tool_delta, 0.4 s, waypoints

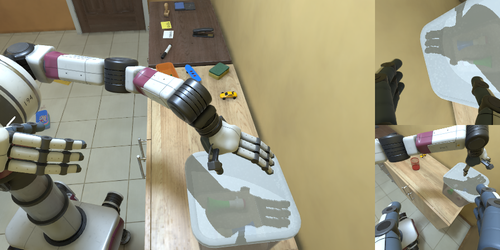R -257 387 313, 59 61 54, 76 -17 -63, 126, tips 0 -75 145, 23 74 147, 0 74 147, -23 74 147. L 134 559 369, 57 81 -15, -78 59 21, 122, tips 0 71 145, 23 -69 147, 0 -70 147, -23 -68 147. Camera 903, -1 74 67, 100 1 0

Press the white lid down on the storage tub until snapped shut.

R499500500 L498501487499500500504t500505500i500494499m500495499r500494499
